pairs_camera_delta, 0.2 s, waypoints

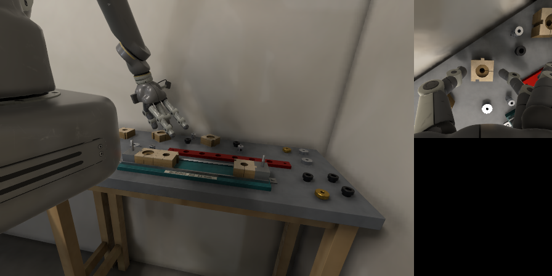R -184 -46 738, 19 85 49, 71 23 -66, 71, tips 0 -49 176, 30 125 157, 0 46 178, -30 124 157. Base. Camera 268, 5 -94 -33

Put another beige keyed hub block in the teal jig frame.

position x=+0 y=+11 z=+3 grip=-1 thumb thumb_x=+0 thumb_y=+0 thumb_z=+0 index index_x=+0 index_y=-1 index_z=+0 middle middle_x=+0 middle_y=+0 middle_z=+0 ring ring_x=+0 ring_y=+0 ring_z=+1 | base forward=+0 left=+0 turn_left=+0.0
